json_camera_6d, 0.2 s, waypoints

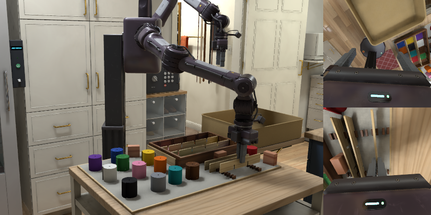R 299 194 1331, -1 98 21, 55 18 -81, 3. L 299 -226 1810, -1 98 21, 2 21 -98, 110. Base. Camera 523, 1 -98 -21
{"right": {"position": [0.299, 0.194, 1.331], "rotation": [0.833, -0.107, 0.543, 0.553, 0.184, -0.812], "gripper": 0.003}, "left": {"position": [0.299, -0.226, 1.810], "rotation": [1.000, 0.010, 0.020, 0.018, 0.210, -0.977], "gripper": 0.110}, "base": [0.000, 0.000, 0.000]}

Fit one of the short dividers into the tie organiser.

{"right": {"position": [0.293, 0.158, 1.344], "rotation": [0.885, -0.085, 0.458, 0.465, 0.198, -0.863], "gripper": 0.000}, "left": {"position": [0.299, -0.226, 1.810], "rotation": [1.000, 0.009, 0.020, 0.018, 0.209, -0.978], "gripper": 0.110}, "base": [0.000, 0.000, 0.000]}
